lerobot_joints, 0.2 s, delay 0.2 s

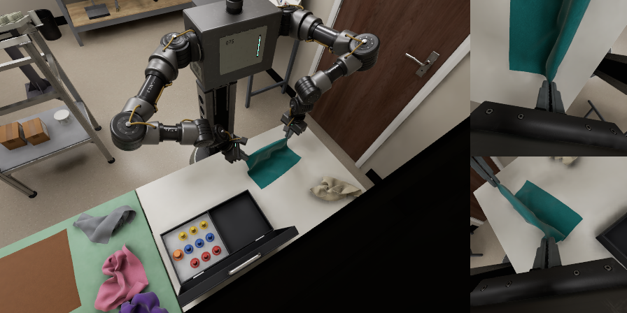R joints 83 50 -108 129 -34 -21 91, 436 -142 946, 25 57 -78, 89 -45 -4, 2. L joints 100 14 -117 117 -63 -1 112, 419 111 934, -3 -1 -100, -98 -19 3, 2. Torso joints 790. Base. Camera 896 -499 1835, -46 30 -84, 49 87 5
{"right_j1.pos": 82.8, "right_j2.pos": 49.8, "right_j3.pos": -107.6, "right_j4.pos": 129.4, "right_j5.pos": -33.7, "right_j6.pos": -21.3, "right_j7.pos": 90.7, "right_grip.pos": 2, "left_j1.pos": 99.7, "left_j2.pos": 13.6, "left_j3.pos": -117.3, "left_j4.pos": 117.1, "left_j5.pos": -62.7, "left_j6.pos": -0.9, "left_j7.pos": 111.6, "left_grip.pos": 2, "t1.pos": 789.9, "forward.pos": 0.0, "left.pos": 0.0, "turn_left.pos": 0.0}

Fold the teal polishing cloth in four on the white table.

{"right_j1.pos": 79.7, "right_j2.pos": 51.8, "right_j3.pos": -107.1, "right_j4.pos": 133.9, "right_j5.pos": -29.9, "right_j6.pos": -30.8, "right_j7.pos": 91.1, "right_grip.pos": 0, "left_j1.pos": 100.1, "left_j2.pos": 13.3, "left_j3.pos": -117.2, "left_j4.pos": 118.8, "left_j5.pos": -63.3, "left_j6.pos": -2.9, "left_j7.pos": 113.4, "left_grip.pos": 0, "t1.pos": 789.8, "forward.pos": 0.0, "left.pos": 0.0, "turn_left.pos": 0.0}
